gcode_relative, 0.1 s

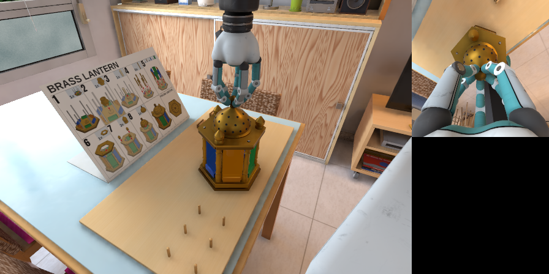R 492 -42 244, 0 0 -100, -98 -21 0, 18, tips 0 -17 147, 16 -5 147, 10 14 147, -10 14 147, -16 -5 146. Camera 146 329 488, 63 -52 -58, -64 -77 -1

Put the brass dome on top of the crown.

G91 G1 X0.0 Y0.0 Z0.0 A0.0 B0.0 C0.0 S20.8
M100 (thumb) 0.0 -2.3 -0.3
M100 (index) 1.5 -0.4 -0.2
M100 (middle) 0.9 1.4 -0.2
M100 (ring) -1.0 1.3 -0.2
M100 (little) -1.4 -0.4 -0.2
